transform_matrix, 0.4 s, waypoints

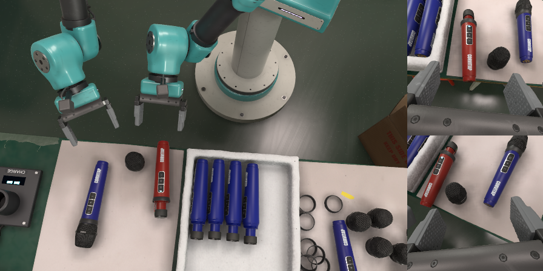R 774 -167 890, 49 61 -62, 80 -60 4, 94. L 680 -40 878, 78 28 -57, 33 -94 -1, 94. Camera 893 179 1664, -28 -13 -95, -45 89 1
right matrix: 0.346 0.802 0.487 0.774 0.517 -0.596 0.614 -0.167 0.783 0.040 -0.621 0.890; gripper: 0.094
left matrix: 0.540 0.327 0.775 0.680 0.177 -0.945 0.276 -0.040 0.823 -0.012 -0.568 0.878; gripper: 0.094

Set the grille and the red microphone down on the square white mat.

done
